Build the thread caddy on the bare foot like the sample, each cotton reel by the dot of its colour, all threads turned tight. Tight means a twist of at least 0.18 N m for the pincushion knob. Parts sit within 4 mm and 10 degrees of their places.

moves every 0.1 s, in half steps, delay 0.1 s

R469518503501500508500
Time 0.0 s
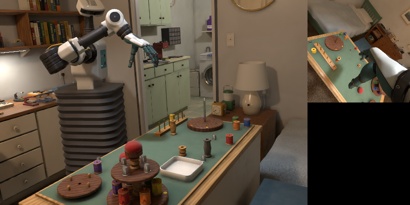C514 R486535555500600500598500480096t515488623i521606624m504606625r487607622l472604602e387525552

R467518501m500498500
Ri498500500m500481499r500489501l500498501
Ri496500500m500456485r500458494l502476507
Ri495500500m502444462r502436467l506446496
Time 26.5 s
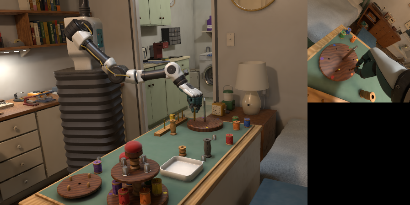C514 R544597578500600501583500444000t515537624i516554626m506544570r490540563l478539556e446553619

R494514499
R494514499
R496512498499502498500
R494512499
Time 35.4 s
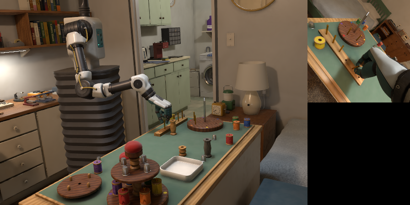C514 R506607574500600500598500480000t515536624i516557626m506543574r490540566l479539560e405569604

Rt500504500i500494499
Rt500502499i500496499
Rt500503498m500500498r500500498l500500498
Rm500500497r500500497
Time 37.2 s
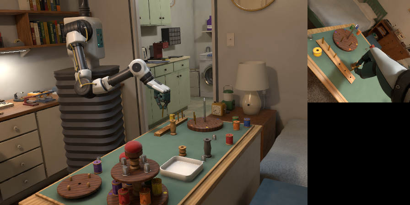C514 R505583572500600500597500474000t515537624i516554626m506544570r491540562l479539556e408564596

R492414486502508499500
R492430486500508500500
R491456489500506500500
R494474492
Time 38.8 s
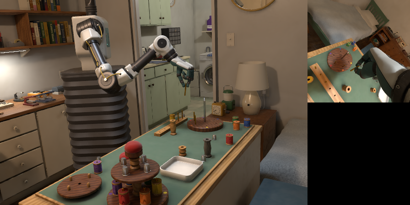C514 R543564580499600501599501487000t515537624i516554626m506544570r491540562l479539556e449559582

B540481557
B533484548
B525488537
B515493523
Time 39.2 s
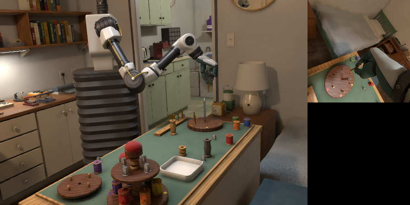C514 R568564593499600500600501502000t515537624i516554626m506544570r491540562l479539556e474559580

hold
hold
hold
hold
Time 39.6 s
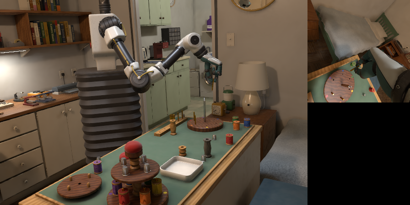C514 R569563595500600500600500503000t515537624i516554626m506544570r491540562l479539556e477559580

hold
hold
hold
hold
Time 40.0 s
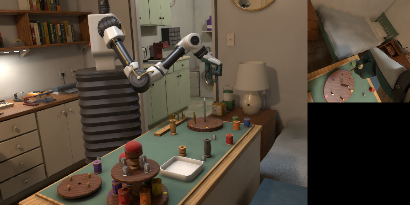C514 R571564594499600500600501503000t515537624i516554626m506544570r491540562l479539556e477559581

hold
hold
hold
R496510495
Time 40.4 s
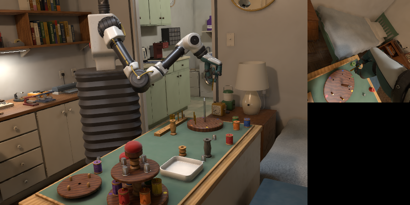C514 R570564595500600500600500503000t515537624i516554626m506544570r491540562l479539556e477559580

R498520492500502500500
R496548489500506500500
R496574487502508499500
R495600485502510501500
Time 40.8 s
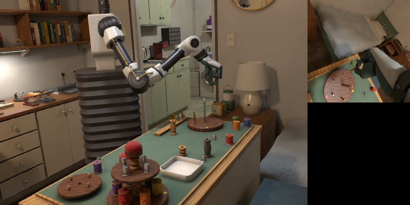C514 R570572594499600501600501500000t515537624i516554626m506544570r491540562l479539556e474561582

R497608484501510502500
R497604484500508500500
R498588486500508500500
R496564489
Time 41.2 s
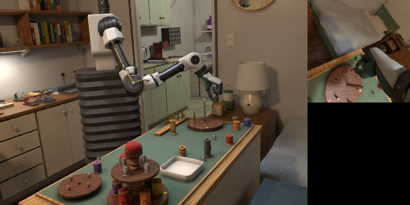C514 R570591592498600501600502495000t515537624i516554626m506544570r491540562l479539556e468566586

R498544492
R496524495499502498500
R499510496
hold
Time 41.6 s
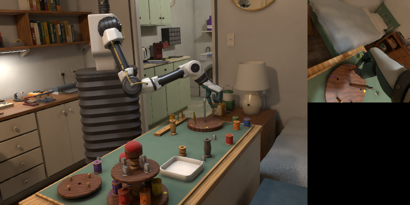C514 R570596591499600501600502493000t515537624i516554626m506544570r491540562l479539556e467567588

hold
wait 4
R496504495501500498500
R496508495501500496500
R494512495502500493500
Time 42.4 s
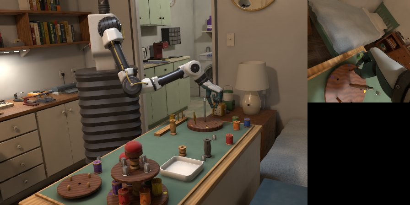C514 R570596591499600501600501493000t515537624i516554626m506544570r491540562l479539556e466567587

R494514495501500491500
R494514495501500491500
R494512495501500491500
R494512495501500491500
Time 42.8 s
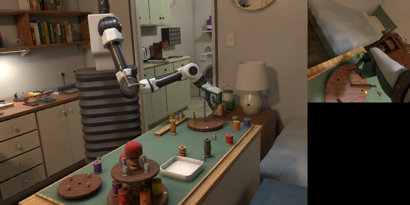C514 R570598591505600502600496493000t515537624i516554626m506544570r491540562l479539556e462568587

R494514495501500489500
R496512495501500491500
R498510494
R500506494
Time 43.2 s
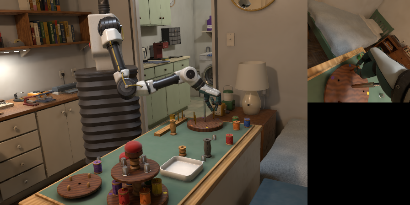C514 R569600591510599503599490493000t515537624i516554626m506544570r491540562l479539556e459568586

R501506496
R499506496
R499506496
R498508494
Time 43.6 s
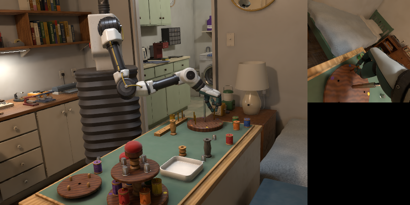C514 R570601591510599503599490493000t515537624i516554626m506544570r491540562l479539556e460568586

R496508495
R497510497
R498510499
R498512499
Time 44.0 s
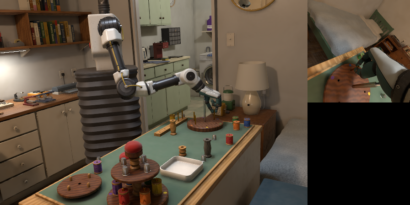C514 R570603591510599503599490493000t515537624i516554626m506544570r491540562l479539556e459569587

R499510496
R496510495
R498510494
R497510497
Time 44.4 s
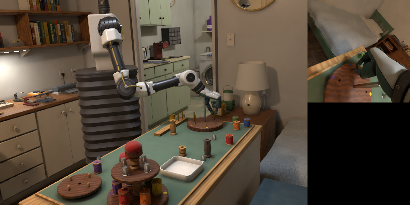C514 R570604591510599503599490493000t515537624i516554626m506544570r491540562l479539556e459569587

hold
hold
hold
Rt500501500i500498499
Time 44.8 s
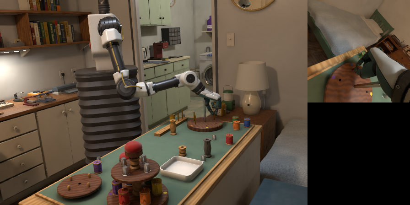C514 R570605591510599503599490493000t515537624i516554626m506544570r491540562l479539556e459569587

Rt500501500i500499500
Rt500498500i500502500
Rt500496500i499504500
Rt500493500i499509499m500500501r500500501l500500501
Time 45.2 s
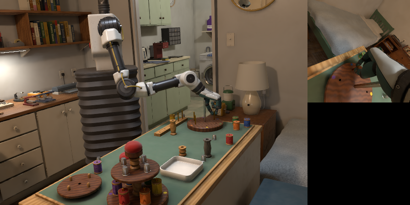C514 R570605591510599503599490493000t515535624i516556626m506543570r491540562l479539556e459569587

Rt500495500i499507499m500500502r500500502l500500502
Rt500499500
Ri500501500m500500502r500500502l500500502
Rm500500502r500500502
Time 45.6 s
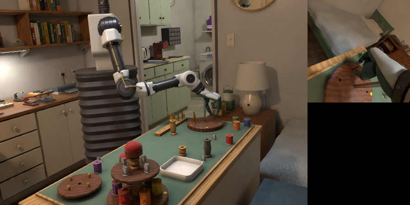C514 R570605591510599503599490493007t515531624i515562625m507544572r491540564l479539558e459569587

hold
Rm500500502
hold
hold
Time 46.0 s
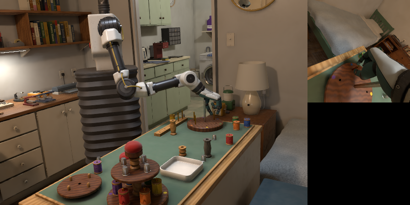C514 R570605591510599503599490493006t515532624i515562625m507543574r491540566l479539559e459569587

hold
hold
R499488496
R499474496
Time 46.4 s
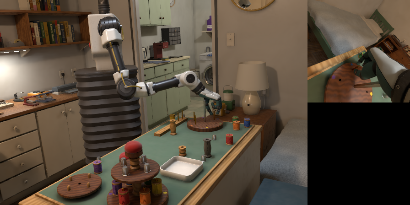C514 R570604591510599503599490493006t515532624i515562625m507543574r491540566l479539559e459569587

R496460499500498500500
R489456504500496500500
R477456520499490502500
R463460536499482504500
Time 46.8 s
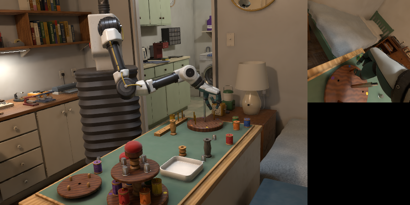C514 R568596593510599503599490496006t515532624i515562625m507543574r491540566l479539559e459568585

R444466557499474504500
R428474566498468507500
R412488562498464507500
R402502549496462507500
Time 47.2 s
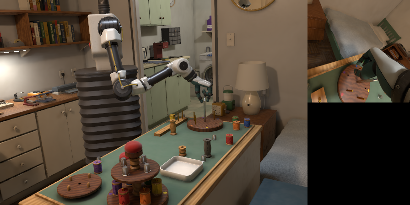C514 R555590605506600502599494516006t515532624i515562625m507543574r491540566l479539559e452570586

R400518529496464507500
R406528514497468505500
R421532503499474504500
R435530499499480504500
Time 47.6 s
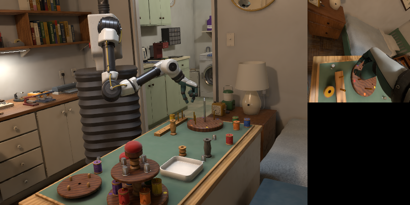C514 R537594611502600501593498537006t515532624i515562625m507543574r491540566l479539559e438568580

R455524497499486502500
R470522497499490502500
hold
R494508494
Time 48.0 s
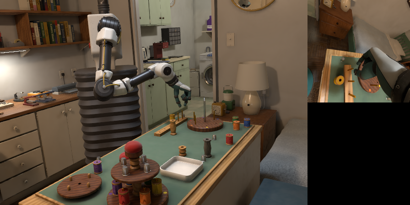C514 R531597611500600500590500544006t515532624i515562625m507543574r491540566l479539559e433566578

hold
R498502492
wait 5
R498516492
R498530492
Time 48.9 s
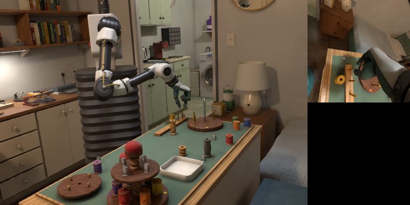C514 R531598611500600500590500544006t515532624i515562625m507543574r491540566l479539559e433567578

R498542494
R498540494
R498534494
R496524495
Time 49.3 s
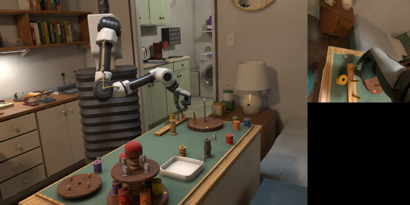C514 R531605611500600500590500544006t515532624i515562625m507543574r491540566l479539559e431568582

R496514495
R498508494
hold
R498502494t500504500i500496500
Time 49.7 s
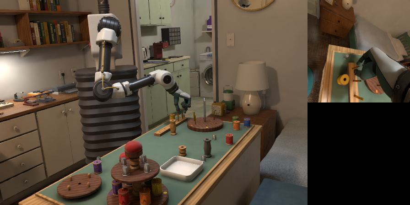C514 R531607611500600500590500544006t515532624i515562625m507543574r491540566l479539559e431569583

hold
Ri500495500
Rt500503500i500495500
Rt500503500i500495500
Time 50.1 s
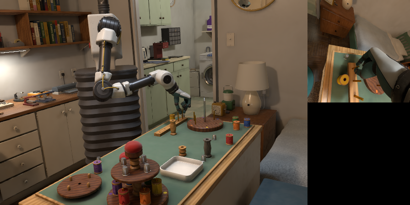C514 R531607611500600500590500544000t515536624i516557626m507543574r491540566l479539559e431569583

Rt500503500i500495500
Rt501500500
Rt501502499i501496498m500500498r499500499
Ri501497498m500500497r499500498l500500498
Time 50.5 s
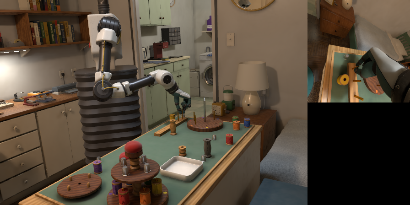C514 R531607611500600500590500544000t515536624i516554626m507543574r490540566l479539559e431569583

Rt500506499i500496499r500500497
Rm500500497
Rt500505499l501500499
hold
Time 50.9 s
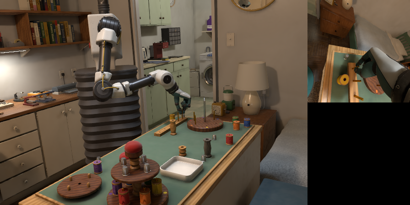C514 R531607611500600500590500544000t515537624i516555626m507544570r490540563l479539557e431569583

hold
R498496494
R498488494
R498480494
R501476491
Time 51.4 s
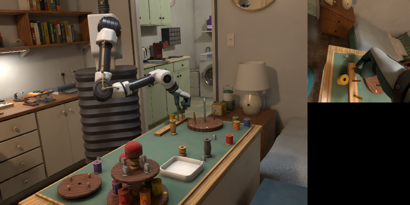C514 R531605612500600500590500544000t515537624i516555626m507544570r490540563l479539557e431568582

R512472486499496498500
R530468480499494498500
R553462473500488500500
R574458467502484499500
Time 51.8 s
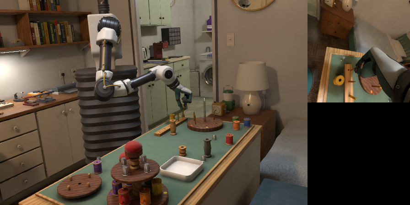C514 R535599610500600500589500546000t515537624i516555626m507544570r490540563l479539557e438566576

R587452463502480499500
R595450461500478500500
R594450459500476500500
R593454455500474500500
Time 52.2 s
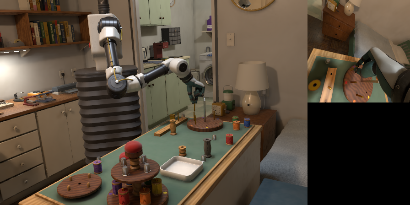C514 R552590604500600500582500558000t515537624i516555626m507544570r490540563l479539557e459560570

R584462447500472500500
R574474442502470499500
R549494435502468499500
R528512433499468498500
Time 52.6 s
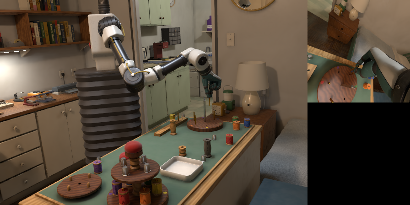C514 R569583594499600500569500573000t515537624i516555626m507544570r490540563l479539557e477553570

R504532432499468498500
R490544432499468498500
R486548441500474500500
R488548455500480500500
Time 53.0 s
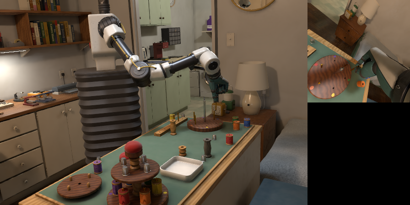C514 R570589582499600500552500586000t515537624i516555626m507544570r490540563l479539557e481548568

R493542471498488501500
R493536483498492501500
R496520493
hold
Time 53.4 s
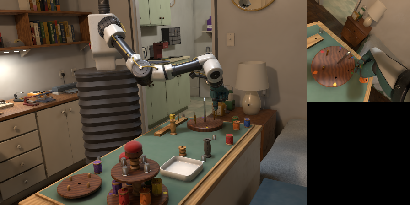C514 R569596577499600500545501590000t515537624i516555626m507544570r490540563l479539557e483548570

hold
hold
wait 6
R497504497502500499500
R497506497503500497500
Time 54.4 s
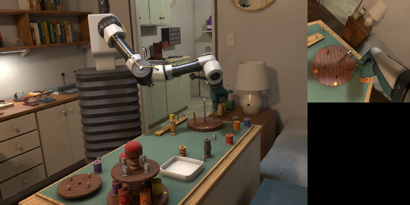C514 R569596577499600499545501590000t515537624i516555626m507544570r490540563l479539557e483548570

R496510495505500496500
R496512495508500498500
R496514495508500498500
R497514497508500498500
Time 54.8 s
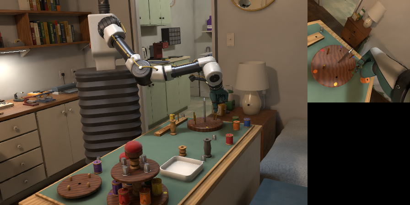C514 R569598577500600503545497589000t515537624i516555626m507544570r490540563l479539557e483548569

R497514497506500498500
R496514495508500498500
R497512497
R497510497504500499500
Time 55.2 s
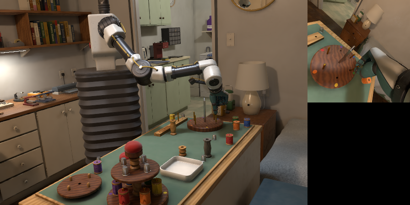C514 R569600576502600507544493589000t515537624i516555626m507544570r490540563l479539557e483547569

R498508499
R499506498
R499506498
R499506498
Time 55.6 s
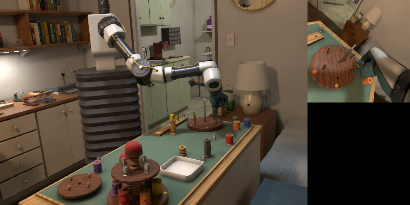C514 R569601577502600508544492589000t515537624i516555626m507544570r490540563l479539557e483547569

R499508498t501503499i501495498r500501499l500500499
R499508498
R497502497
R497500497
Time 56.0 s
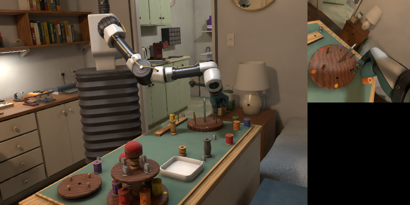C514 R569602577502600508544492589000t515537624i516554626m507544570r491541562l479539556e484547570

hold
hold
hold
hold
R498492499
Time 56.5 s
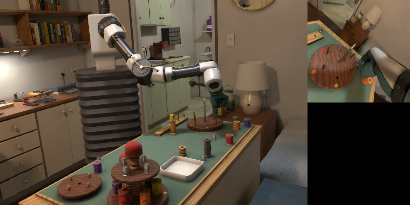C514 R569601577502600508544492589000t515537624i516554626m507544570r491541562l479539556e483547569

R498482499
R498478499
R496484499
R495490497
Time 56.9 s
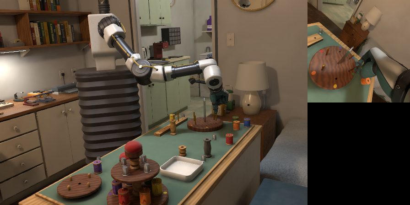C514 R569597577502600508544492589000t515537624i516554626m507544570r491541562l479539556e482547568

hold
hold
hold
hold
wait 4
